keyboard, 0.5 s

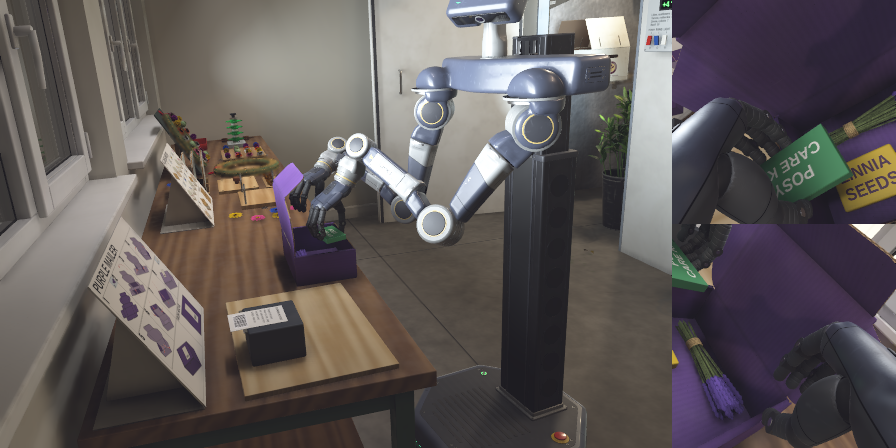R -118 467 1641, -25 91 -33, -55 -41 -73, 28, tips 15 26 124, 21 68 125, 4 68 125, -13 68 122, -27 71 110. L -52 473 1426, 5 100 1, 94 -5 33, 50, tips 16 -12 124, 21 -77 126, 4 -77 125, -13 -77 122, -27 -73 109. Base. Camera 1346, -2 30 95, 100 7 0

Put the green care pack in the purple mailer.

R> x1 L> a11 f1 w43 e6 x15
